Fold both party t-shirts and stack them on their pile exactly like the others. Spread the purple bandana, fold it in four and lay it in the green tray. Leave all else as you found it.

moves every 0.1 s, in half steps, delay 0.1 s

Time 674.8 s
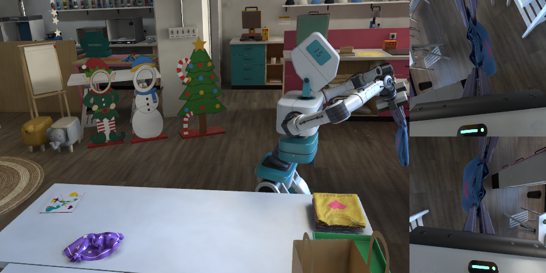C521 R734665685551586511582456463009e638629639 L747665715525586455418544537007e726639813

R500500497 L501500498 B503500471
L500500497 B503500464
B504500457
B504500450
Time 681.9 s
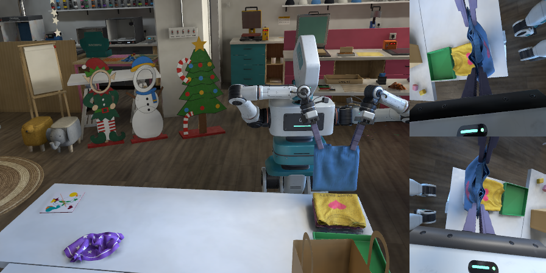C521 R626675648526591466485469406009e535618684 L659675643465591476514531594007e743650687

hold
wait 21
R501508498 L501506498
R499516494 L502514494
R500522487503500500500 L501524486503502500500
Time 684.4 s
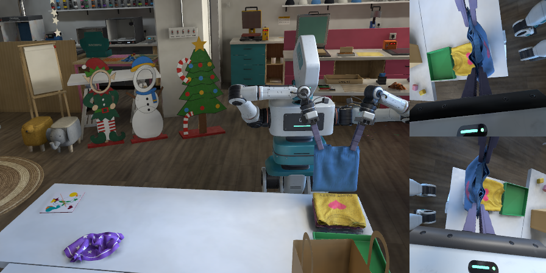C521 R626676647526591466485469406009e535618684 L659676642465591476514531594007e743650687

R500524480506500499500 L499526479506502499500
R496522469506500499500 L496522469506500499500
R494516459506500499500 L495514461506498499500
R493510457506500499500e503516487 L493510457506500499500
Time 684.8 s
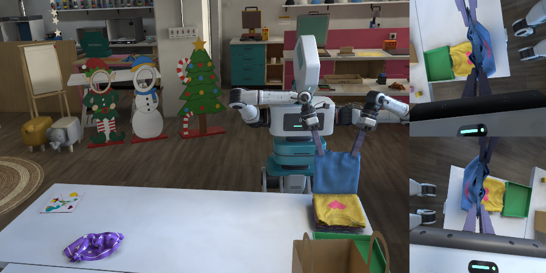C521 R626681642526592470485473405009e535622681 L659681637465591479515527595007e742652684

R493508457506500499500e504514488 L493508457506500499500
R495508458507500498500e505516487 L495510458506500499500
R494512459507500498500 L494512459506500499500
R494516459506500499500 L494516459507500498500
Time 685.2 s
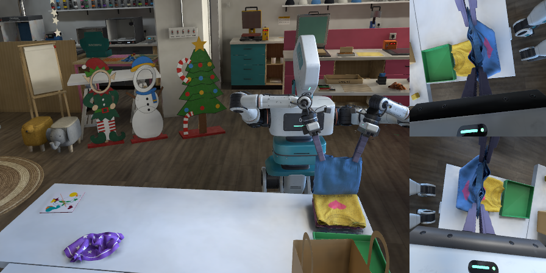C521 R624683632527593475485478404009e536626678 L657683627466593484515522596007e736652679

R494520459506502499500 L494520459507500498500
R494524462507502498500 L494524462506500499500
R494524465507500498500 L496526464506500499500
R496526466507500498500 L496526466507500498500
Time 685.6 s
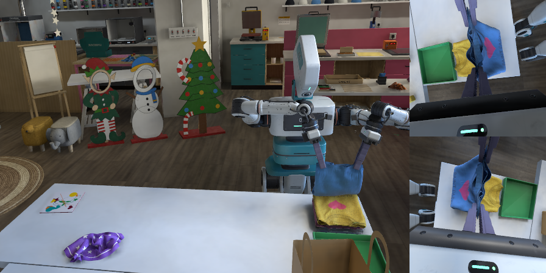C521 R623688624528594480485483403009e538631674 L656688618467594489516517597007e730653673

R496528466506500499500 L496528466507500498500
R496530466507500501500 L496530466507498501500e477500484
R496530466508500499500e518520486 L495530468507498501500e475502483
R495532468508500499500 L495530471507500498500
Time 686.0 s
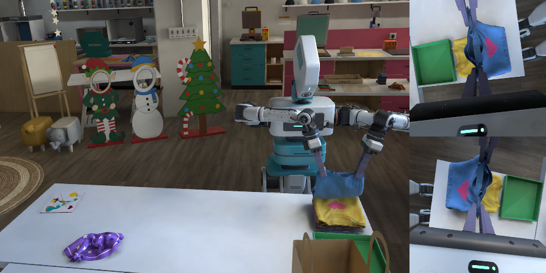C521 R622695616529595485485490402009e541637670 L655694611468594495515511598007e724654669

R495532471507502498500 L495534471507500498500
R495534473508502499500 L497534472508500499500
R495534473508500499500 L497534472508500499500
R498536473508500499500 L495536473508500499500
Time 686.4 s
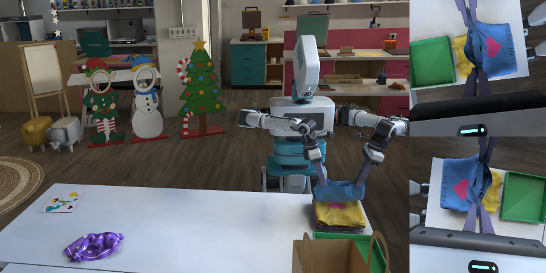C521 R621702610530595492484496401009e545642667 L654702605469595501516504599007e717657664

R497536475508500499500 L497538475507500498500
R496538476507500498500 L498538476507500498500
R497538478507500498500 L497538478507500498500
R497538478506500499500 L494540478507500498500
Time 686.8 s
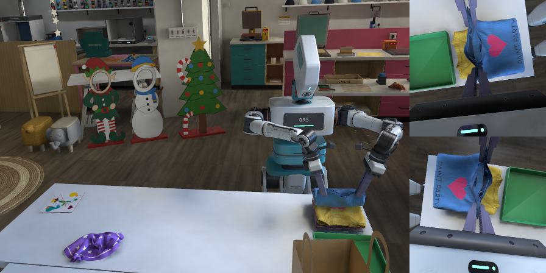C521 R620710604531595498485503401009e551649664 L653710599470595507516497599007e709659660

R497538478506500499500 L497538478506500499500
R498536480506502499500 L498536480504500501500
R497534485 L497534485503500500500
R499526489503500500500 L499526489501500498500
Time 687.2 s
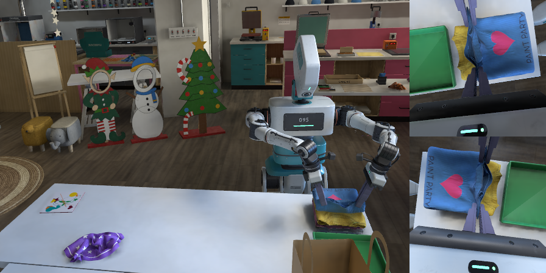C521 R619718600532595502484508402009e558656662 L652719595470595512516493598007e699663657

R499518492 L499516492501500498500
L499508494
hold
R500500500 L500500500
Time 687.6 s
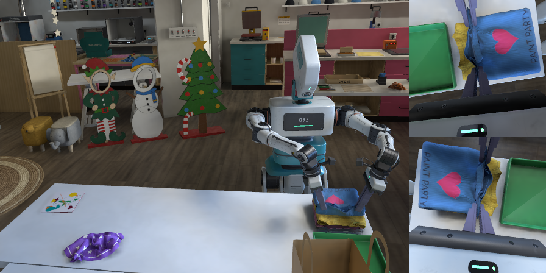C521 R619722598532595503485509402009e561659662 L652722593471595513516492598007e693664656

hold
hold
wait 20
R500500500502500501531 L500500500500498500533
hold
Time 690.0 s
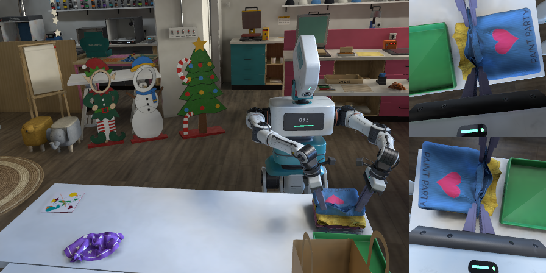C521 R619722598532595503484508402009e561659662 L652722593471595513516492598007e694664656

R500500500500500500500
hold
hold
hold
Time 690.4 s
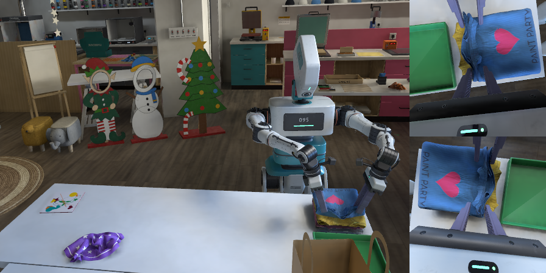C521 R619722598532595503485509402040e561659662 L652722593471595512515492599040e694664656

hold
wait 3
R500500500500500500506 L500500500500502500506
R501500496497500500500 L500500497
R500500490494500501517 L500500490494500501517
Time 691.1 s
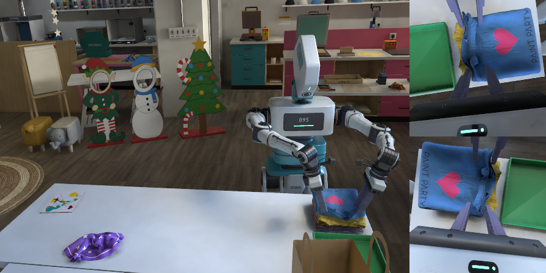C521 R619722598532595503485508402040e561659662 L652722593471595513516492598040e694664656

R499500482490500503500 L499500482489498501500
R498500476486500502500e492490501 L498500476486500502518
R498500470483500502500e492488501 L496500469483500502500
R493500464482500504503 L496500464482500504500
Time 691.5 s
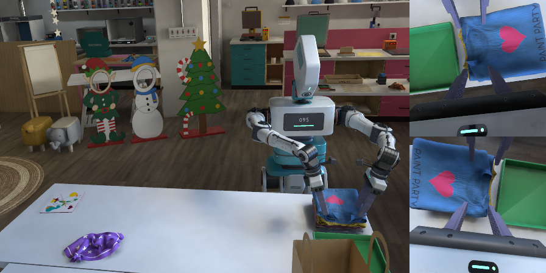C521 R619722594531595495484500401057e560658662 L652722589470595504516500599058e696664657

R494498462480500502500 L496500464482500504500e510498503
R496498464480500502500 L496498464480500502500e518496506
R495490471483500502500 L495488471482500504503
R497478478486500502500 L496478476486500502500
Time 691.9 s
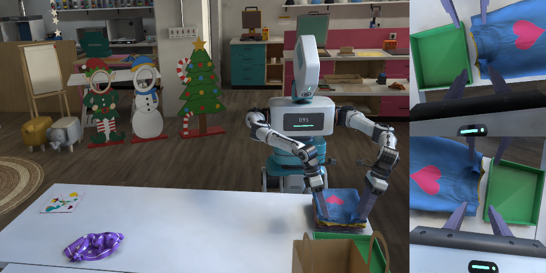C521 R617721586528594482485485402060e559656662 L650721581467594491515515598061e698664657

R496468482489500501500 L498470483489500501500
R499466489492500501500 L497466490492500501500
R501466496494500501500 L501464496494500501500
R500466500 L500464500
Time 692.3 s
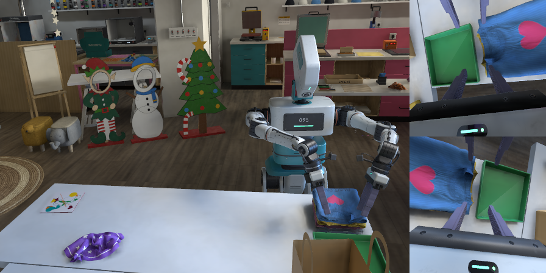C521 R617715583527593474485478404060e557653663 L650715578466593484515523596061e701662658

R499466504 L500466503
R499466507497500500500 L501466506499500502500
R503466510 L500468510
R503466512e492474507 L503468512497500500500
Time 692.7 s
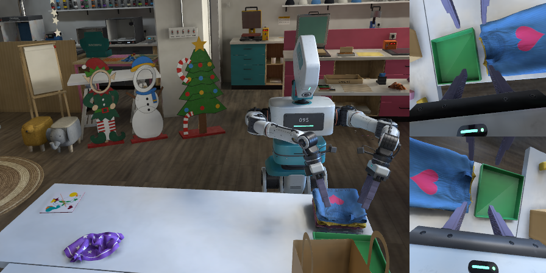C521 R617707584527592472485476404060e556649664 L650707579466592483515524596061e702659658

R503470515500500500500 L502468514
R502470517 L502470517
R501472518 L502472520500500500500
R502474520497500500500 L504474521
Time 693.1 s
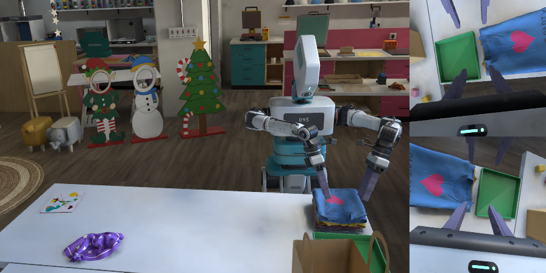C521 R617700587527592472485475404060e554644665 L650700582466592481515525596061e706656660

R504476521 L504476521
R502478520 L501478521499500502500
R504484518 L502484517e520488510
R502488514 L503490512500500500500
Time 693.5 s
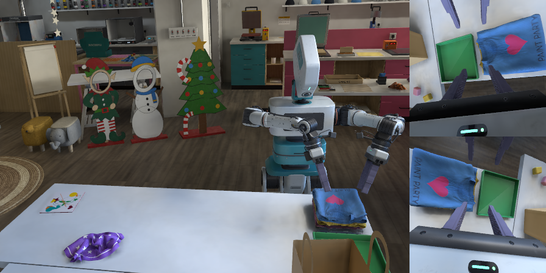C521 R618695592527592471485474405060e550640667 L651695586465592480515526595061e711655661

R499494507 L501494508
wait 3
L500500500
R497502500 L497500500
R484502500499500502500e486492505 L490502503497500500500
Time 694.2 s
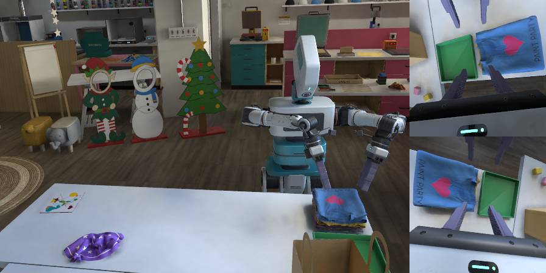C521 R618694593527592471485474405060e549640667 L652694588466592480515526595061e713653663

R464504500496500505500e473490509 L479504507496500499497
R446504501495500506500e460492512 L470506509494498501500
R432506500495500506497 L461506510493498502500
R423506498494500508500 L456506514493498502500
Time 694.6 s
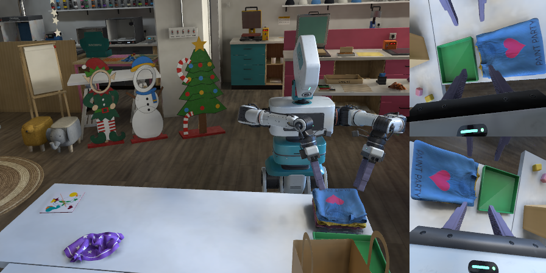C521 R611695593524592469486472405060e544638669 L647695589466591477514529595061e713653663

R416508500494502511495 L453508514492498501497
R413508501494502511500e446494524 L450508515490498503500
R414508499493500509500e446494526 L450508515492498504500
R414508499493500509500e449500526 L452508516492496504500
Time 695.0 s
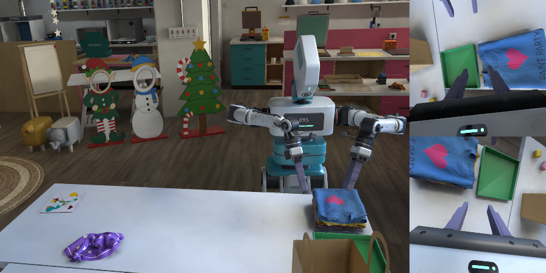C521 R593696593517592464487466407055e531638674 L637696592465589471512535593055e713655663

R413510501494500511497e452504526 L452508516490496503497
R413508501494500511500e453506527 L450508515492498501500
R416508500493502509500e457502530 L450508515492498501500
R414508499493502509500 L449508516492498501500
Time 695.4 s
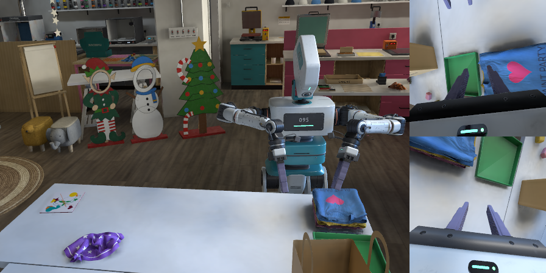C521 R574698593511591459490460409052e520638680 L626698596464586464509542591052e711655662

R414508499494500511496 L452506516490498503496
R414508499494500511500 L452508516490498503500
R416508500494502511500 L453508514493498502500
R423506501493502509500e469504529 L456508514493498502500
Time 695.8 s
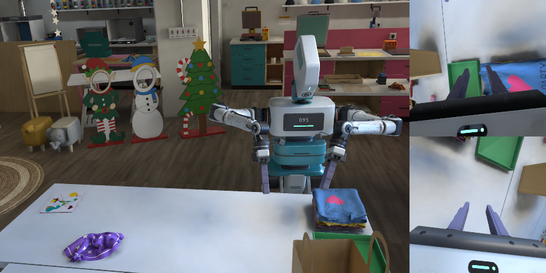C521 R555700593504589454493455411048e511640687 L616700599464583457507548587048e707655660

R434506499494500508500 L463506512493498502500
R450504499495500506500 L471504511494498501500
R464504500 L481504505e487492497
L490502503497500500500
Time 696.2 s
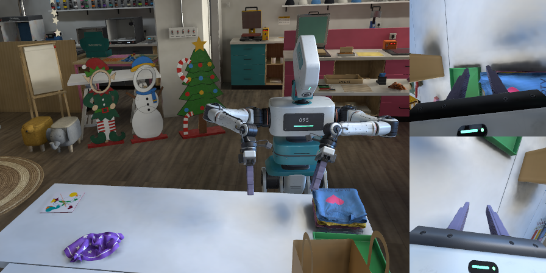C521 R540701594498587450495450413048e505642693 L607701602463580453504552585048e702656659

hold
hold
R500500500
hold
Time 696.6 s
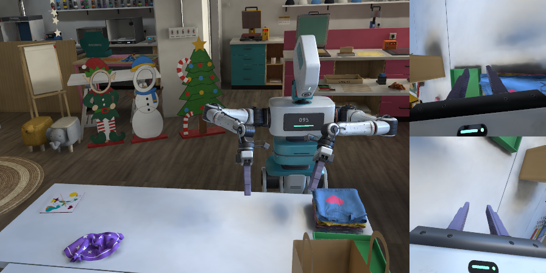C521 R538701594498587450495450413048e504642694 L606701602463579452504553584048e702655659

hold
B500500498
B500500493
B499500486
B499500479
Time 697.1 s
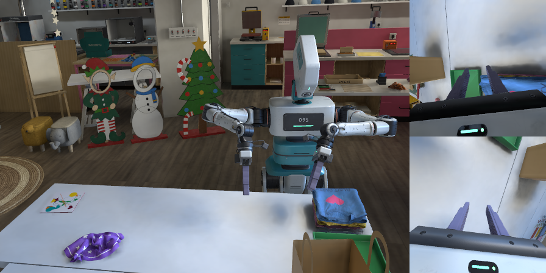C521 R536701595497587450494450414048e503642695 L604701603463579452506553584048e701655658

R497500500 B498500473
L497500500 B498500467
R499500502 B498500461
R499500502 B498500455
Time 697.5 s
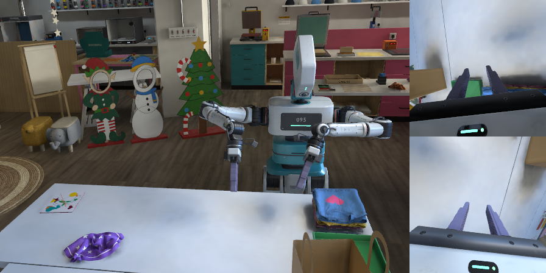C521 R522701604493587451486450414048e499642705 L591701606458579456513553584048e693655653

B497500450
B497500445
R499500502 B496500440
B496501435
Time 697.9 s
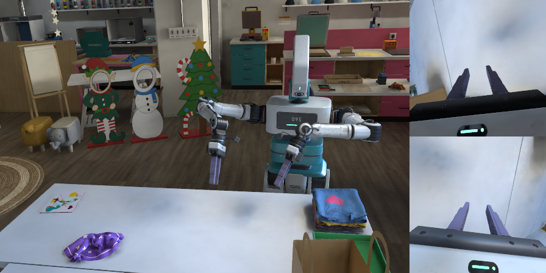C521 R500701624485587452473450418048e494642726 L568701614452580463526553580048e678655644

R499500502500502500500 L499498502 B496501431
B496500428
B496500425
L499500502500502500500 B496500422
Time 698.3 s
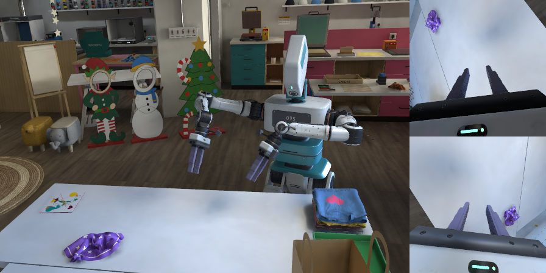C521 R476701655475587457455450426048e493643756 L541701631445580474543553573048e655655637

B496500420
B496500419
B495501418
R502500501502500501500 L500500500 B495501418
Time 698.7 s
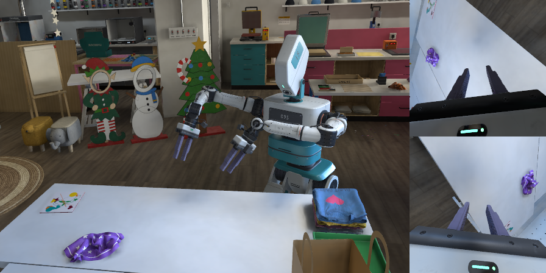C521 R458702696465587465438450440048e498643789 L514701657441580489561553559048e626655634

B495500418
R500500500 B496500418
B496500419
B495501420
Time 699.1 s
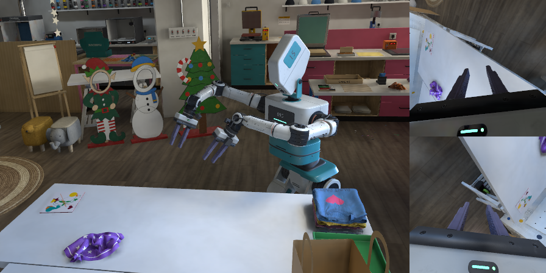C521 R450702742457587475425450457048e513642821 L495701690440580505574553542048e598655639

B495501422
B496500425
B497500429
B496500433
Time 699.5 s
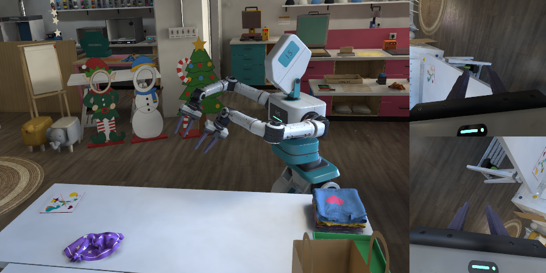C521 R454701785452587486417450476048e534642848 L485701724443580519581553523048e572655650

B496500436
B497500440
R498500499 B497500445
L500500497 B497500451
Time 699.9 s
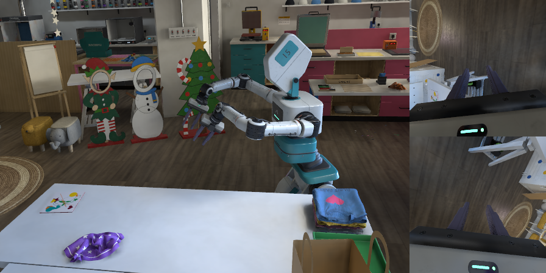C521 R465701819450587496414450493048e556642865 L483701752447580529584553507048e554655664

B497500457
B498500462
R498500499 B499500468
B499501474
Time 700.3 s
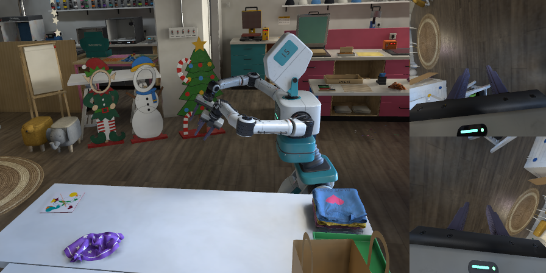C521 R475701839450587502413450504048e573642874 L485701771451580536585553496048e543655675

R500500497 L500500497 B499500480
B499500487
R498502499 L498500499500498500500 B499500494
B502500498
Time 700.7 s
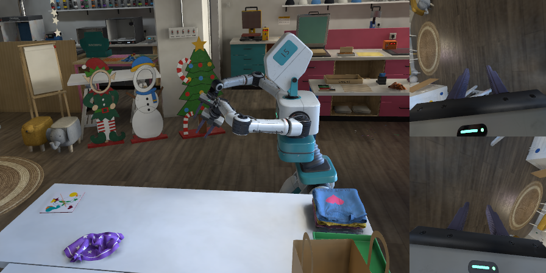C521 R480701847450587505414450508048e581642877 L486701779453580539584553492048e539655681

B508500500
L500502500 B517500501
B526500501
B533500500
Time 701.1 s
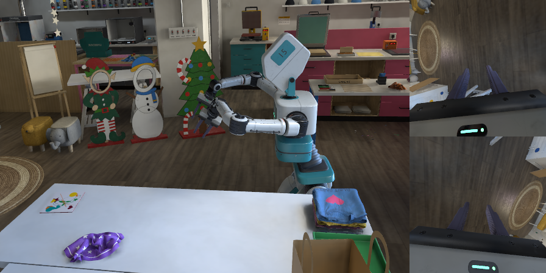C521 R475701848450587505414450508048e577642878 L481701779453579538584553493048e535655681

B540500500
R500500500 B547500500
B553500500
B557500500
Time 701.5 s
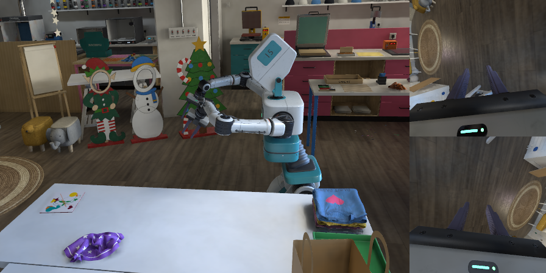C521 R456701849450587505414450508048e560642879 L462701781453580538584553493048e518655683

B561500501
B565500501
B568500500
B569500500
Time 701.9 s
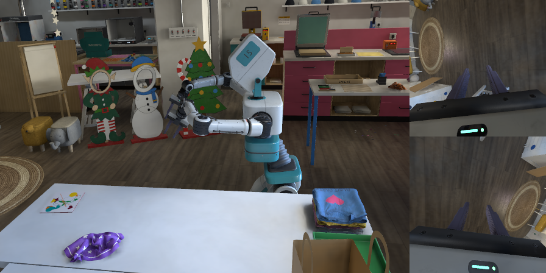C521 R428701851450587505414450508048e533642881 L434701783453580538584553493048e491655685

B568500501
B567500501
B566500501
B564500500
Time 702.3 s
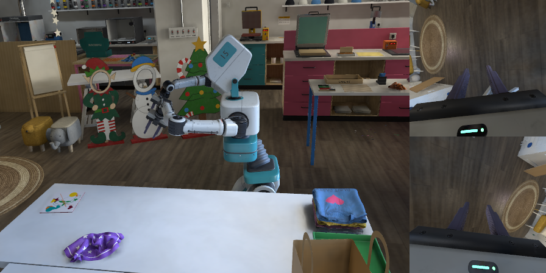C521 R398701854450587505414450508048e502642884 L404701785453580538584553493048e461655688

B560500500
B555500500
B549500501
B543500501
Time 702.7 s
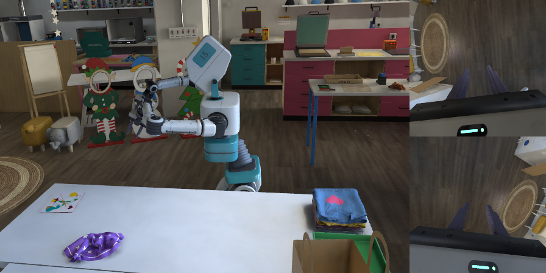C521 R371702856451587505414450508048e475642886 L378701788453580538584553493048e434655690

B536500500
B529500500
B521500500
B513500500
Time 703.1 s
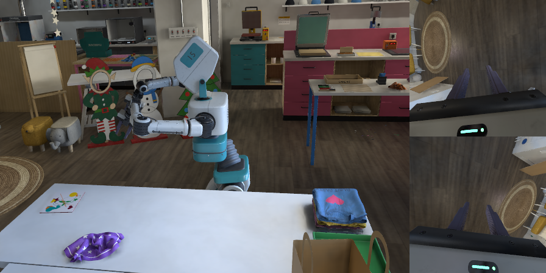C521 R356702857451587505414450508048e458642888 L363702789453580538584553493048e417655691

B506500501
B502500504
B501500509
B503500516
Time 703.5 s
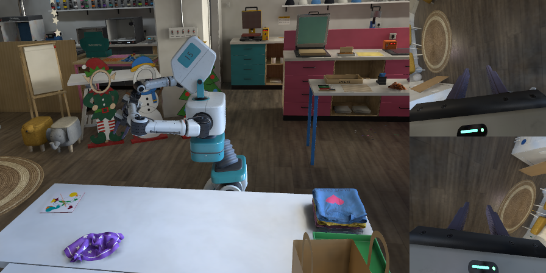C521 R353701856450587504414450507048e454642888 L360701788453580538584553494048e414655691

B506500524
R498500499500498500500 L498500499 B508500530
B509501536
R498500499 B509501542
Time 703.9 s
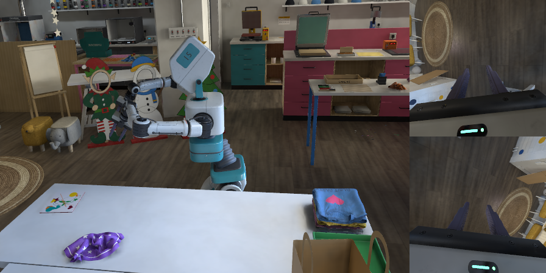C521 R344701844450587500413450500048e444642884 L356701776450580534585553500048e417655685

R500500497 L500500497 B510500549
R500500497 B512500554
B514501559
B515501563
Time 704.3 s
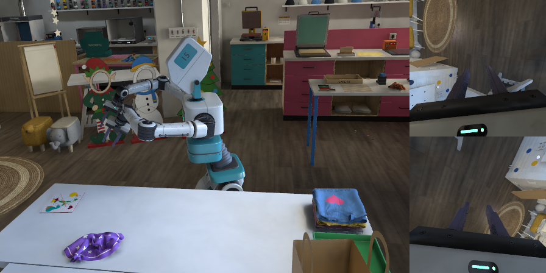C521 R329701817451587492414450486048e422642873 L352701752445580525583553513048e426655673

B515501567
B515501571
L501500498 B516501575
R500500497 B517501577
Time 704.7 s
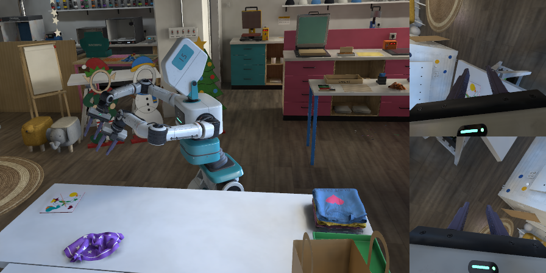C521 R316701778454587482419450468048e396642853 L352701720441580513579553531048e440655658

B518501579
B519502581
B519502582
B518501582
